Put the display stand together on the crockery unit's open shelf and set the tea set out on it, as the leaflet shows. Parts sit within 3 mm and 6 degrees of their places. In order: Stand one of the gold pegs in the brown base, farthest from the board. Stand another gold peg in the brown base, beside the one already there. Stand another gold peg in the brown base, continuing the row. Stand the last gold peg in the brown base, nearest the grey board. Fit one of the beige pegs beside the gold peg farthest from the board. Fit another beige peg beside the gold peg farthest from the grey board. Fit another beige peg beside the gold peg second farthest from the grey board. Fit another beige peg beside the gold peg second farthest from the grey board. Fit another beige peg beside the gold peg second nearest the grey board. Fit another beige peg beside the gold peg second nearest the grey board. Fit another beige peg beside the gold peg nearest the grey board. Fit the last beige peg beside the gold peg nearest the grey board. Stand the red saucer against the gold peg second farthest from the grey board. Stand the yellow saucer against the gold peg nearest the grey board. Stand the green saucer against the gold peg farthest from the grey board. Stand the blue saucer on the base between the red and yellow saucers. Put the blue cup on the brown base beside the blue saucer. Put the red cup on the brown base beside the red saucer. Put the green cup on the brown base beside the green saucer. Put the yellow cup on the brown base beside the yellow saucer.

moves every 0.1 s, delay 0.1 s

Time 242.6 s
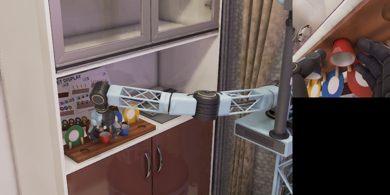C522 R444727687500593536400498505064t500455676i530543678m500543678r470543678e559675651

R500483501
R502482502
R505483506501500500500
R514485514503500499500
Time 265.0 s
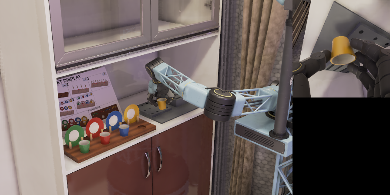C522 R513716760516585550408495538048t500467675i530526677m500539678r470526677e572670634

R464499457500511503500e498510500
R465503457500511503500e497512501
R465506456500511504500e496513502
R467511459500510504500e497512502
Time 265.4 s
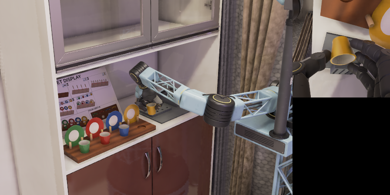C522 R498717741521585548416491553048t500467675i530526677m500539678r470526677e571677634

R472514463500508504500e497511502
R479516472500507503500
R486515482500504503500
R492512492499502502500
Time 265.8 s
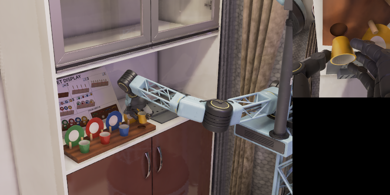C522 R488723729523585548422487561048t500467675i530526677m500539678r470526677e570682635

hold
hold
R500499500
hold
